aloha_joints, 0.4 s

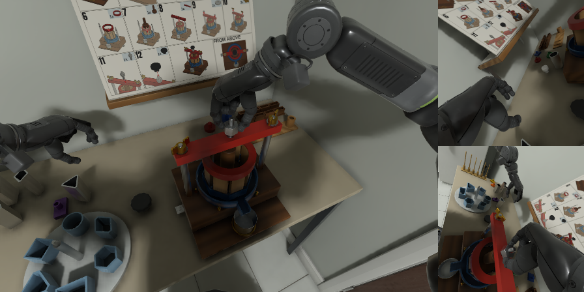R joints 91 50 -65 113 98 -75 -2, 428 -120 279, -1 -1 -100, 41 91 -1, 13, tips 14 26 124, 15 66 125, 7 43 69, -10 40 61, -21 39 55. L joints 96 69 -97 112 77 -34 15, 520 231 181, 21 -15 -97, -79 55 -26, 44, tips 15 -17 125, 23 -77 126, 6 -76 125, -10 -41 66, -21 -39 60. Torso joints 251. Base. Head -13 43. Camera 111 -18 578, 65 -16 -74, -22 -98 2
[1.677, 1.200, -1.686, 1.954, 1.337, -0.593, 0.269, 0.46, 0.015, -0.017, 0.125, 0.023, -0.077, 0.126, 0.006, -0.076, 0.125, -0.010, -0.041, 0.066, -0.021, -0.039, 0.060, 1.593, 0.875, -1.139, 1.974, 1.715, -1.307, -0.031, 0.14, 0.014, 0.026, 0.124, 0.015, 0.066, 0.125, 0.007, 0.043, 0.069, -0.010, 0.040, 0.061, -0.021, 0.039, 0.055, 0.251, 0.000, 0.000, 0.000, -0.220, 0.758]

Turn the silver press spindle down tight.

[1.678, 1.200, -1.686, 1.954, 1.339, -0.594, 0.268, 0.46, 0.015, -0.017, 0.125, 0.023, -0.077, 0.126, 0.006, -0.076, 0.125, -0.010, -0.041, 0.066, -0.021, -0.039, 0.060, 1.729, 0.806, -1.264, 2.204, 1.248, -1.553, 1.112, 0.00, 0.016, 0.037, 0.121, 0.016, 0.055, 0.122, 0.007, 0.043, 0.065, -0.010, 0.041, 0.057, -0.021, 0.040, 0.053, 0.250, 0.000, 0.000, 0.000, -0.219, 0.758]
